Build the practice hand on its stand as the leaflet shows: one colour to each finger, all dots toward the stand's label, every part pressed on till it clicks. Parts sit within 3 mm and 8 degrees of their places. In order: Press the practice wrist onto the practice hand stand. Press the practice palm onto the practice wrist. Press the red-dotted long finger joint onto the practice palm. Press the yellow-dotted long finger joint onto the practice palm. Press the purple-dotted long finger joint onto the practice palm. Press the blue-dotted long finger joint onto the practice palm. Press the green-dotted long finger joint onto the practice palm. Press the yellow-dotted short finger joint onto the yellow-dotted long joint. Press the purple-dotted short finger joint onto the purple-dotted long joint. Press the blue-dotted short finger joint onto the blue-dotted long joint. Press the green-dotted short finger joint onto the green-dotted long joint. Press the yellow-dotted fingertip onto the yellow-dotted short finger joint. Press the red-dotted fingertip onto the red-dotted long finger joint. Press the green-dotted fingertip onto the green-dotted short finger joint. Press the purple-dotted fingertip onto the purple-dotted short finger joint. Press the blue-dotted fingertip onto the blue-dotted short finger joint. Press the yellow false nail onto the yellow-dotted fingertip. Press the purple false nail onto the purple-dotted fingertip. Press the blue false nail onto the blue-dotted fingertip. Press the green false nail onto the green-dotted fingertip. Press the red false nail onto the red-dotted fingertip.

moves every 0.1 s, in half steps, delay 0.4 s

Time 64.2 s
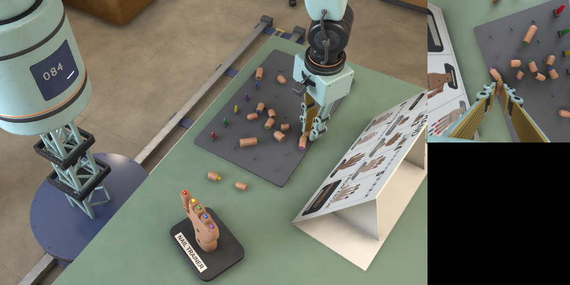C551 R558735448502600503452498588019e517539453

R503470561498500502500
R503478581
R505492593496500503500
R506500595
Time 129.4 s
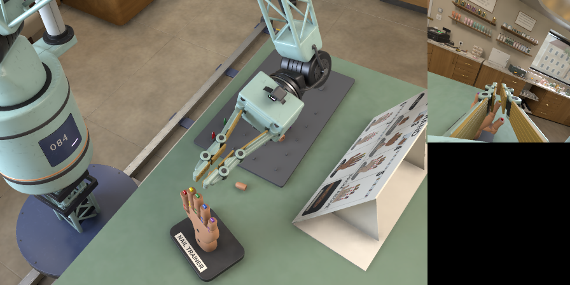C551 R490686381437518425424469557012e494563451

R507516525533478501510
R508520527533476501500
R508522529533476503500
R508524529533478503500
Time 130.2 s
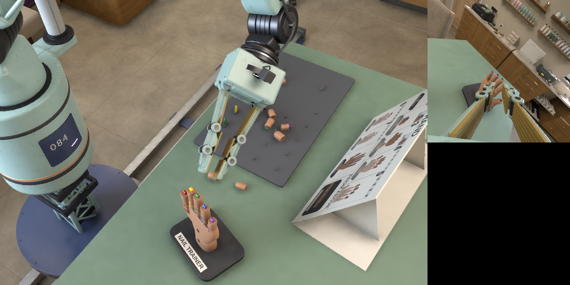C551 R493693391461549422415449510022e478544460

R508530529533476503500
R508530527533476503500
R508530527535478503500
R507534525535478503500
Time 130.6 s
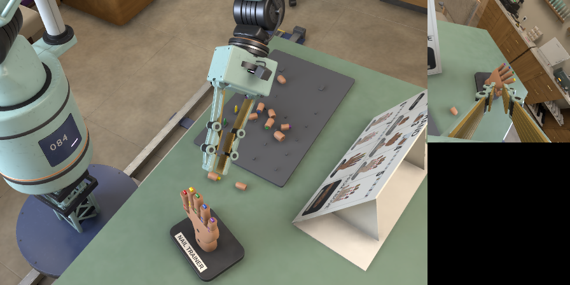C551 R494699398472565429417447484022e471536461

R506534527535478501500
R505534525535478501500
R505534523535476503500
R505536522535476503500
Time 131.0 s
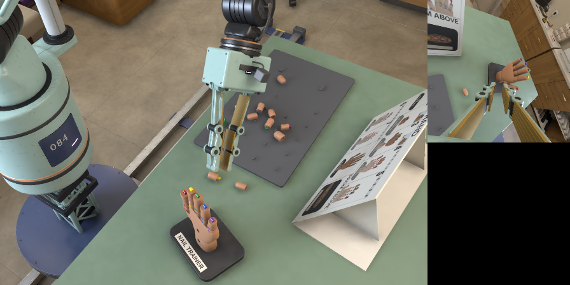C551 R496706403480578441424450459022e465532458

R503536522533478503500
R502534518533478503500
R503532516531480504500
R502530512529482502500
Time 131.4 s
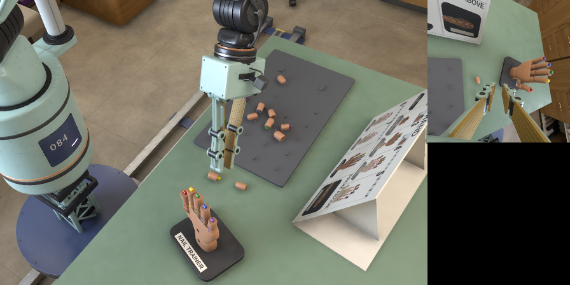C551 R497713409487589457434460437022e462529452

R502530510527482502500
R500528508527484501500
R499524506525484501500
R499522504523486501500
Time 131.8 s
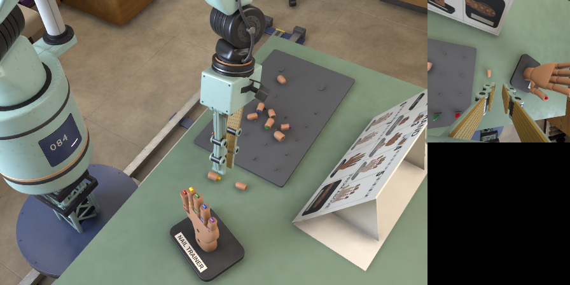C551 R498720412489596474446472421022e462530445

R499520504521488502500
R499516504515492501500
R500510502508494500500
hold
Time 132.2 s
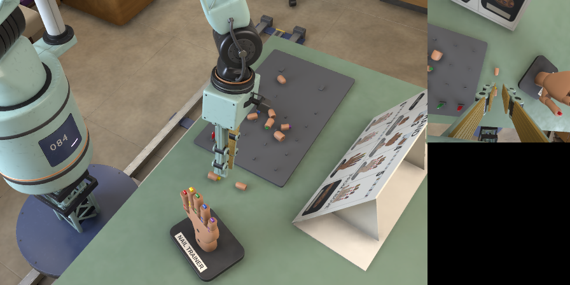C551 R498725414490599488457485411022e463533438

R500502500504500499500
hold
hold
hold
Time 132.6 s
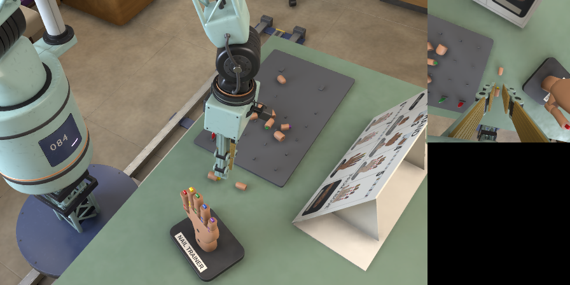C551 R498727414489599494461490408022e464534434

R500510502494498501500
R501524504490498502500
R501538504
R498540498
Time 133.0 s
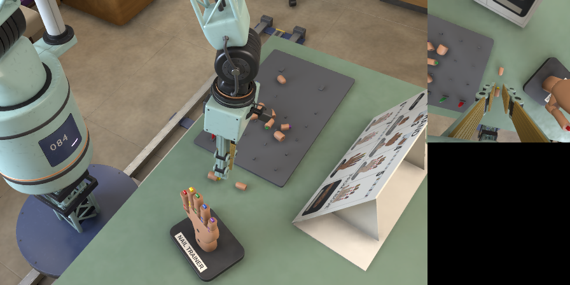C551 R498727415490599495461492408022e463534433

R495532497
R498518498500500500500
R498508500
R498506500
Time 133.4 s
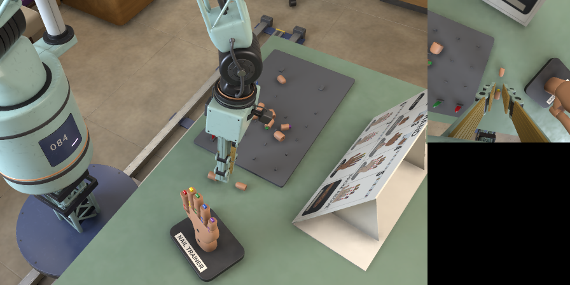C551 R498734415488599491462487409022e469539434

hold
R500502500
hold
R500500500500500500478
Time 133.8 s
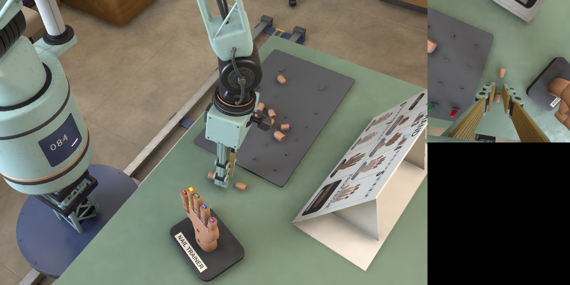C551 R497737415488599491462487409022e471541433

hold
hold
hold
hold
hold
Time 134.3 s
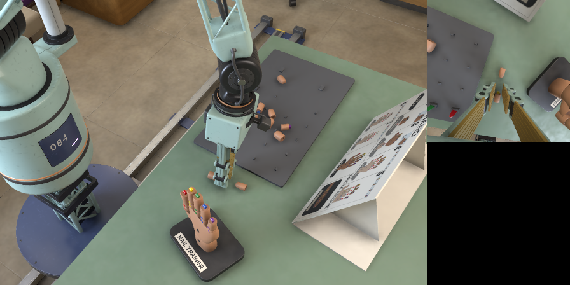C551 R497737415488599491462487409018e471541433

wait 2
R500492500
R500482500498502500500
R498470498494504499500
R497462496490508500500
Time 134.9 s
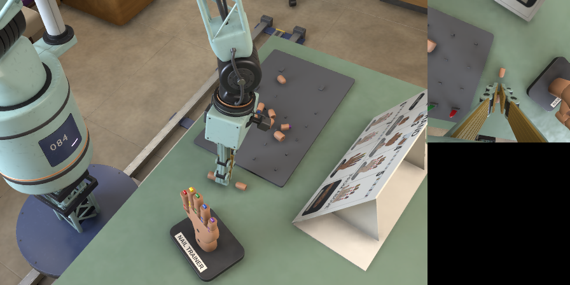C551 R497737415488599491462487409006e471541433

R497454496485512499500
R497452495479516498500
R496452493475518499500
R498450490473518498500
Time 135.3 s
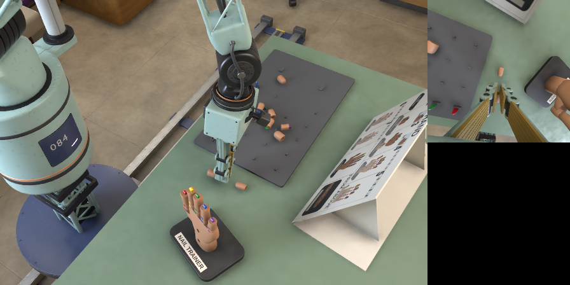C551 R497731414489599488459485410006e467537436

R497448486471520498500
R497446484469522498500
R496446482467524497500
R496446482467524497500
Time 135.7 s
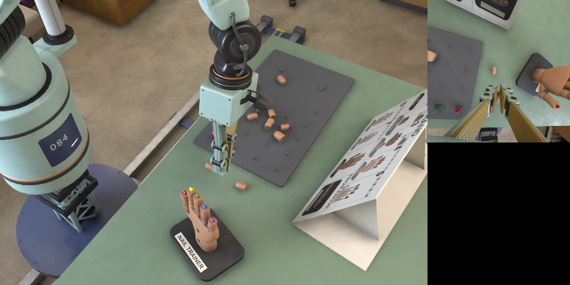C551 R496721413489596475448473419006e462531444

R494448481465524497500
R494452479465524497500
R494454479465524497500
R493454477467524497500
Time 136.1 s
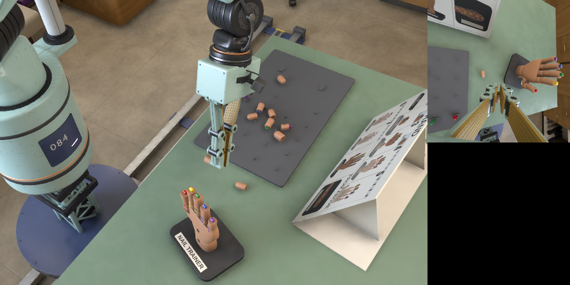C551 R495710409487590458434461436006e458526453

R493458477467524499500
R491460475465526499500
R491464477465524497500
R491468475465524497500
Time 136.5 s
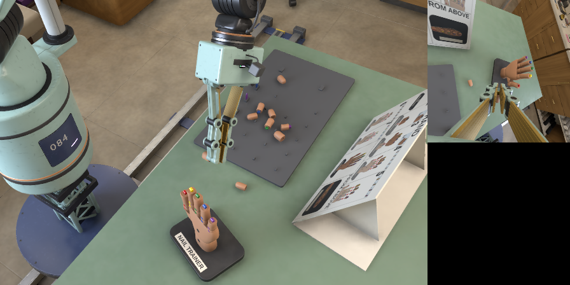C551 R494700405481580442423451458006e459526459

R493468475465524497500
R493472475467524499500
R491474475465524499500
R491476475465524497500
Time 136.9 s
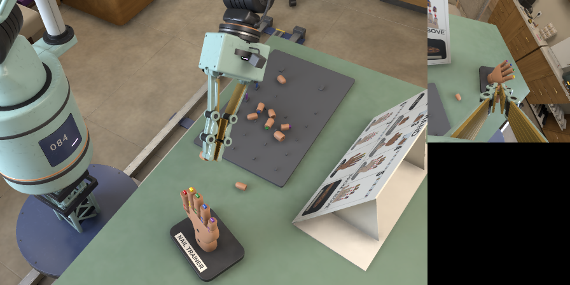C551 R492692400472566430416448483006e463530462

R491480477465524497500
R489482478467524497500
R491486475467524499500
R491488477467526499500
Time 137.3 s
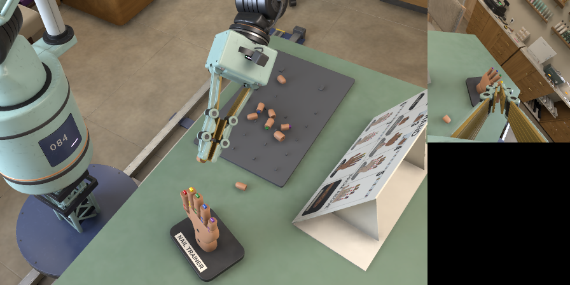C551 R490686395461552424414450510006e471536462

R494492479465524499500
R490494480465524497500
R492496479467524497500
R492498481467524499500
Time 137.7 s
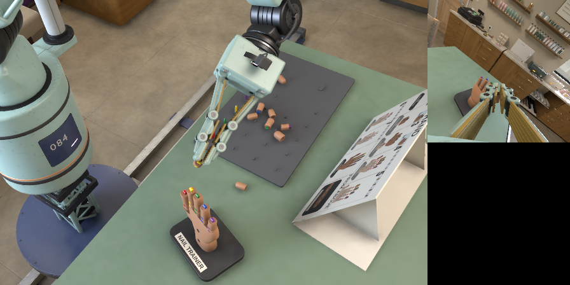C551 R488682390449536422416458535006e480545459

R492502483467524499500
R493506485467524499500
R493508485469524498500
R494512489469524496500
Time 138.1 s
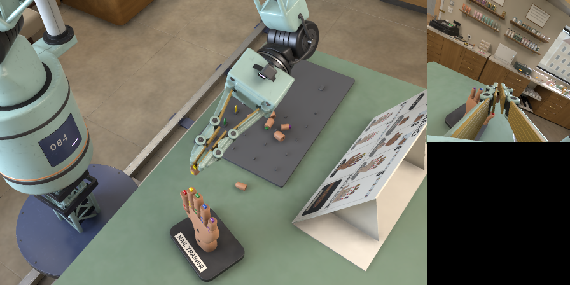C551 R487681386436521426424471557006e489557454

R494514489469524498500
R496516493471522498500
R497514495478516501500
R498508498488508501500
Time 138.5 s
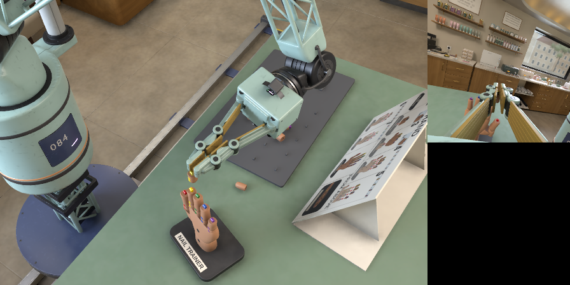C551 R485682383424508435435488575006e497570446

hold
R498500498498500498500
hold
R500502500
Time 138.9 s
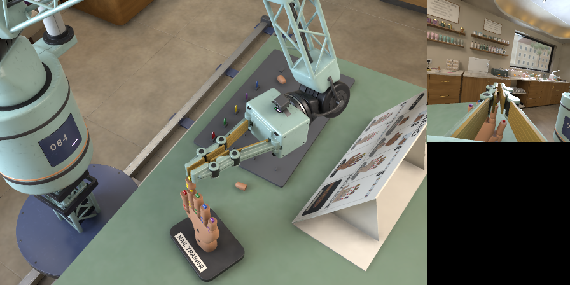C551 R485685382417499444444501583006e502580440

hold
hold
hold
hold
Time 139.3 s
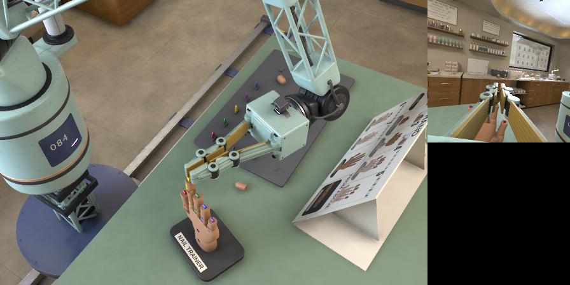C551 R485685382417499444444502583006e503580439

hold
R500500498502500502500
R500504498
R500510500
R500512500
R500512500
R500514500
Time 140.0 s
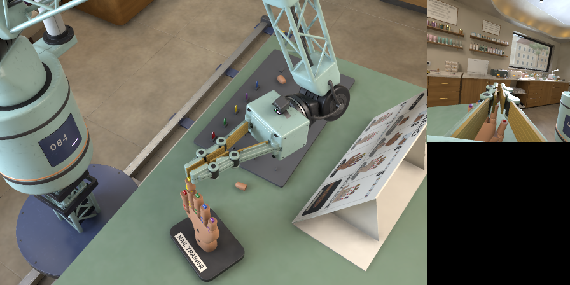C551 R485685382417499444444501583006e503580439

R500518500
R500518500
R500516500
R500500498502500498500
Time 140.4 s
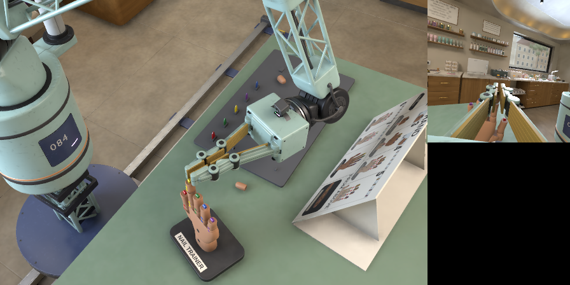C551 R485687382417498444444501583006e504583439

hold
hold
hold
hold
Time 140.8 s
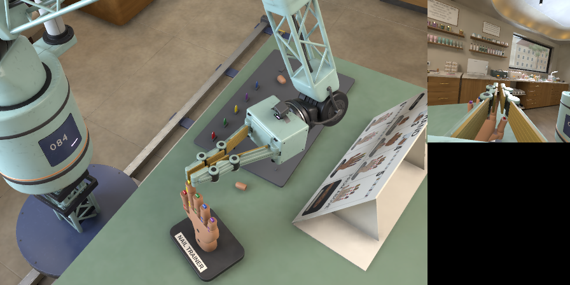C551 R485688382417497444444501583007e504584439

hold
R500500500500500498513
hold
hold
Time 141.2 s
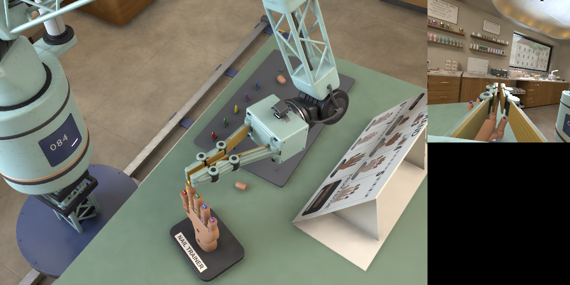C551 R485688382417499444444501583006e504583439

hold
hold
hold
hold
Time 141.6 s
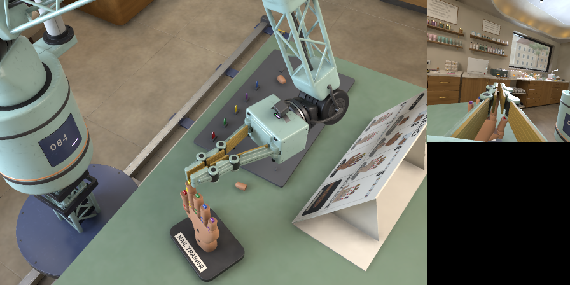C551 R485688382417499444444501583013e504583439

hold
R500492500
R500482500
R500470500502498502500
R502464502507496503500
R508468507513490503500
R511478512520482506500
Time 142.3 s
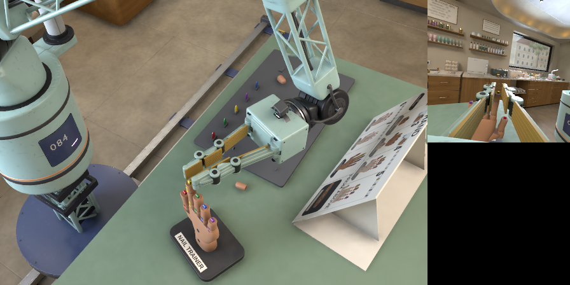C551 R485687382417499444444501583020e503581439

R516490517524478509500
R519498521528476508500
R523502524530476508500
R526502527530474508500
